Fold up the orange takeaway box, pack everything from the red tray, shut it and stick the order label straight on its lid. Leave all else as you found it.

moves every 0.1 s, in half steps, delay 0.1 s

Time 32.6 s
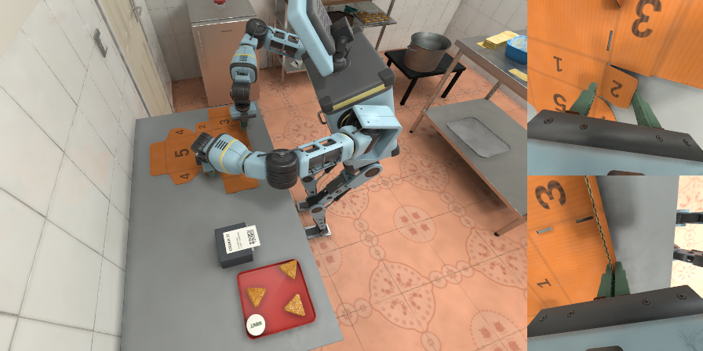C553 R475718477498600499596502526003e489641551 L440719423491595529528531409061e512655370

L480474573503500499500
L476494576506500501500
L476514576511500504500
L476528571516500504500e482528540
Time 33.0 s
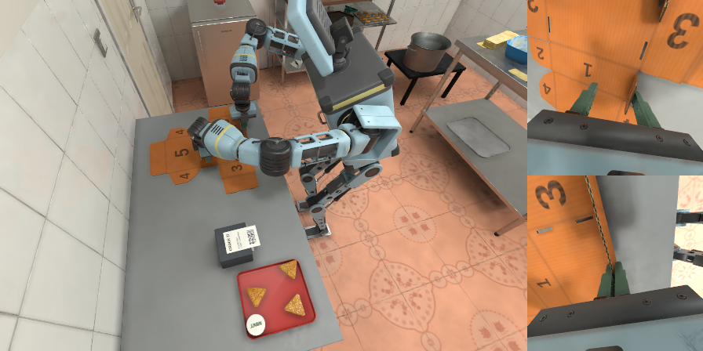C553 R475718477498600499597502526003e489641551 L436714438491594532527533410060e507653380

L481546558512500502500e487532536
L486558541e489534533
L493542521503500502500
L496508507502500501500
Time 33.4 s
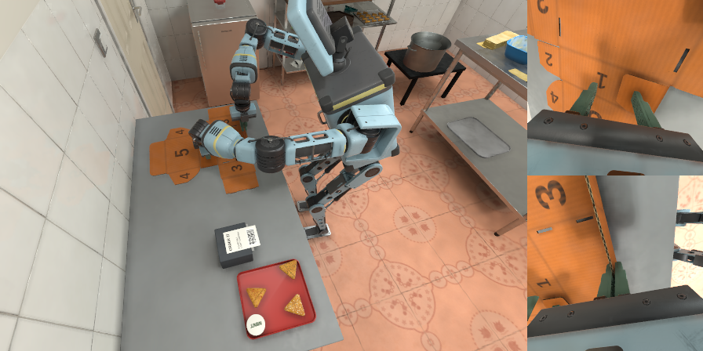C553 R475718477498600499597502526003e489641551 L432723449489592538527540412061e503659388

L498458499494500499500
L506410494483500497540
L529408484477498503540e516414484
L557444477474496510540
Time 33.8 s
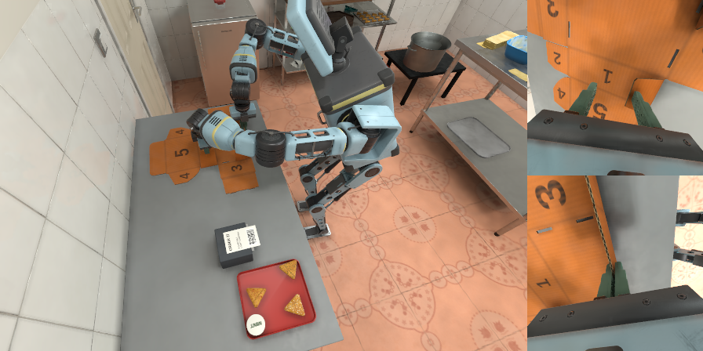C553 R475718477498600499597502526002e489641551 L434710448489595531527532409069e503654390

L571468471471494516530
L580480472470496517500
L590490470469496519500
L590504470469496522500e536432486
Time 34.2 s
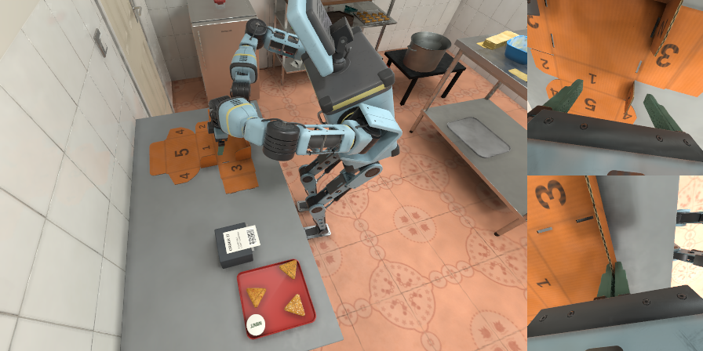C553 R475718477498600499597502526002e489641551 L451704442476597508527515405106e510636381

L585520472470496520500e527442501
L555548480479496513500
L512574491490498506500
L488586498
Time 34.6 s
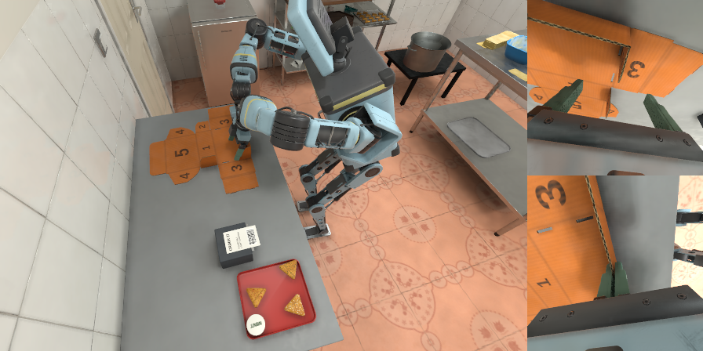C553 R475718477497600499597503526002e489641551 L465711437464593490529501404106e515626380

L484580500e474542518
L488566500e481534514
L494554499e484530512
L497534498
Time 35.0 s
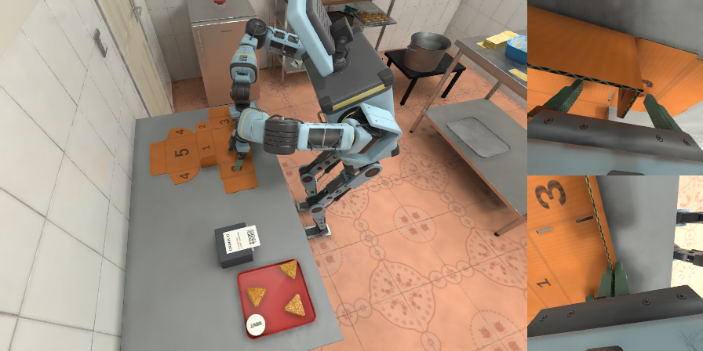C553 R475718477498600499597502526002e489641551 L463726437464593489529500404106e510634384

hold
L497520498
hold
R500516500501500498515
R498512499
